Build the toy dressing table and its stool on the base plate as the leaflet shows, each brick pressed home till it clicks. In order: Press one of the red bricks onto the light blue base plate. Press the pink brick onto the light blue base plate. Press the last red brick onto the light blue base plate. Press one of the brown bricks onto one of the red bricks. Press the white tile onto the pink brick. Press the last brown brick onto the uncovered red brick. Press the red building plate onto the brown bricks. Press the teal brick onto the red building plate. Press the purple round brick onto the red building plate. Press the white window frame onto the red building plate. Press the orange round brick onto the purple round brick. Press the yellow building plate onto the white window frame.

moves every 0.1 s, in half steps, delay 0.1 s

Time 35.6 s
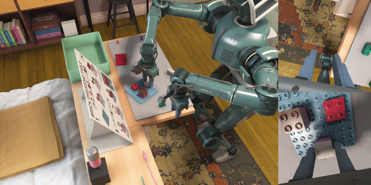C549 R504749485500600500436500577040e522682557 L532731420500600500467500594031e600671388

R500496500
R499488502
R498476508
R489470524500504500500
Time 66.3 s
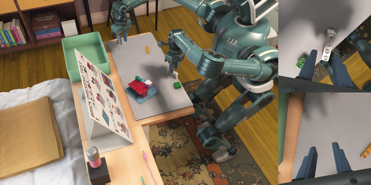C549 R468735559500600500574499567030e531679599 L538741502500600500567500574030e561670432

R466540586502524501500 L495502509
R469538577502522501500
R474532563500516500500
R480526548500512500500
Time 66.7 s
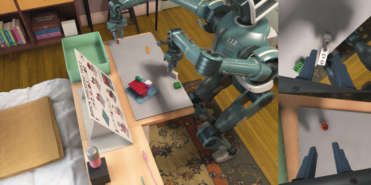C549 R462743576501600501584499554030e532684602 L538742503500600500567500574030e560670433

R487518532
R493510517
R496506507
hold
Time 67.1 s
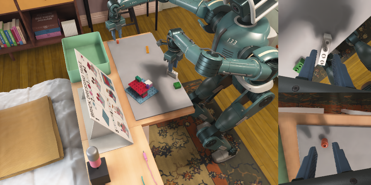C549 R460746581501600501586499552030e531686602 L538742503500600500567500574030e560670433

hold
hold
hold
L500516500
L500532500
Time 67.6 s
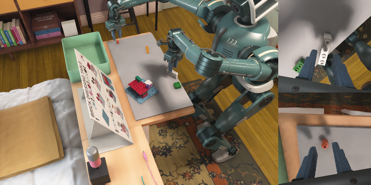C549 R460746581500600501585499552030e531686602 L538743503500600500567500574030e560671433

L500538500
L500532500500500500470
L500520500
L500510500
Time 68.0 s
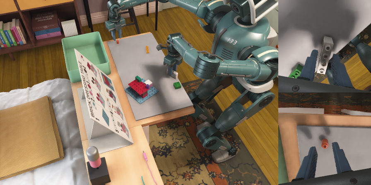C549 R460746581500600501585499552030e531686602 L538749503500600500567500574018e559674434

hold
hold
R500500500
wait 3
L496490498
L491478495
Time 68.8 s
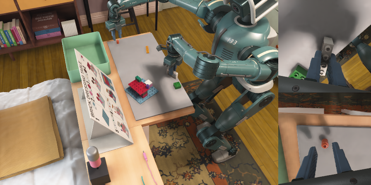C549 R460746581500600501585499552030e531686602 L537749503500600500568500574014e559674434

L478464486e510482490
L465456476e512480486
L448450467500504500500
L435448460500506500500
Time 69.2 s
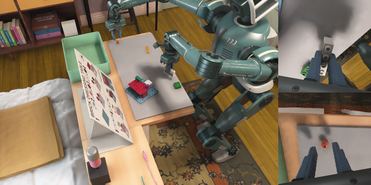C549 R460746581500600501585499552030e531686602 L530740498500600500568500573014e561671431

L428454453500506500500
L427458451500506500500
L423462449500506500500e499498502
L422468450499506502500
